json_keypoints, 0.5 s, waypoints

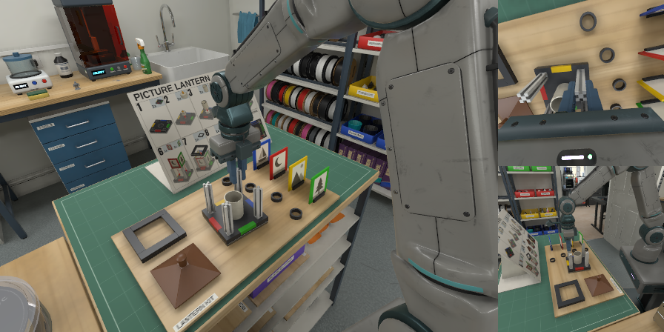R 532 50 103, 1 0 -100, 18 -98 1, 15. Camera 49 236 492, 75 -34 -57, -43 -90 -2
{"arm": {"points": [530.3, 50.8, 222.6, 528.3, 67.8, 102.5, 534.8, 32.9, 102.7]}}

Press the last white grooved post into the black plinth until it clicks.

{"arm": {"points": [530.7, 51.5, 208.9, 529.6, 60.9, 88.8, 533.4, 40.8, 88.9]}}
